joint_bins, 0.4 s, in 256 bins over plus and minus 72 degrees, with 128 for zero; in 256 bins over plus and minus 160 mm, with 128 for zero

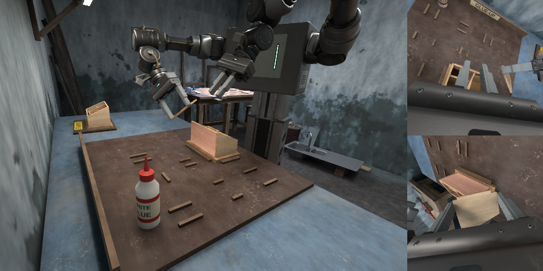R joints 94 39 -100 104 -47 22 -23, 507 -108 143, -10 63 -77, 7 -77 -64, 87. L joints 118 11 -108 132 -68 -28 24, 495 41 222, 61 -25 -75, -17 -97 18, 22. Torso joints 757. Base. Camera 990 380 292, -75 -57 -33, -62 78 5

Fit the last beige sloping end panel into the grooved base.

122 127 132 121 138 128 151 179 131 118 124 128 125 116 149 51 129 128 128 128
